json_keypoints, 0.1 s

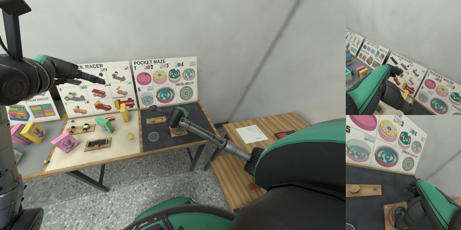R 491 -217 832, 17 0 -99, 71 -70 12, 41, tips 15 8 120, 15 84 119, 6 44 75, -10 40 66, -21 39 59. L 498 78 1162, 52 -59 -62, -78 -62 -6, 96, tips 15 12 123, 21 -106 124, 4 -106 125, -13 -107 122, -28 -104 102. Camera 109 -31 1347, 61 -27 -74, -38 -93 3
{"right": {"points": [471.2, -217.7, 950.1, 469.7, -196.2, 828.1, 512.8, -238.7, 835.4], "thumb": [15.4, 8.2, 119.7], "index": [15.3, 84.4, 119.1], "middle": [6.0, 43.9, 74.7], "ring": [-9.6, 40.2, 65.7], "little": [-21.0, 39.2, 59.2]}, "left": {"points": [436.7, 148.6, 1236.2, 453.2, 41.8, 1158.2, 543.8, 113.9, 1164.9], "thumb": [15.0, 12.0, 123.1], "index": [21.1, -105.7, 124.2], "middle": [4.0, -106.2, 125.3], "ring": [-12.6, -106.9, 121.5], "little": [-28.1, -104.4, 102.2]}}

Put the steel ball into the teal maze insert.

{"right": {"points": [469.0, -214.8, 945.9, 481.6, -199.2, 825.2, 518.2, -228.0, 834.7], "thumb": [16.5, 17.9, 106.8], "index": [16.3, 73.8, 107.8], "middle": [6.0, 43.9, 74.6], "ring": [-9.7, 40.2, 64.9], "little": [-21.7, 39.1, 59.3]}, "left": {"points": [436.5, 148.4, 1236.3, 453.1, 41.7, 1158.2, 543.7, 113.8, 1165.0]}}
